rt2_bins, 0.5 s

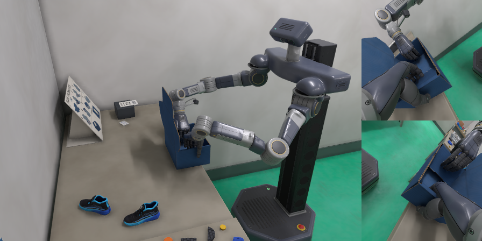R 558 -113 2, 6 -11 -99, -2 99 -11, 3, tips 16 38 124, 21 56 125, 4 56 124, -12 56 121, -27 54 109. L 560 98 52, 2 -5 -100, 1 100 -5, 51, tips 15 -14 124, 21 -79 125, 3 -80 126, -12 -80 122, -28 -82 110. Base. Camera 943 1203 816, -24 -86 -46, -96 28 -2

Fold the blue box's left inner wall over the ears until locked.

0 128 128 128 128 128 128 255 128 128 128 128 129 129 128 129 129 128 128 128 128 128 128 128 132 106 137 122 128 135 128 125 128 128 125 128 128 128 128 128 130 128 128 133 128 128 128 128
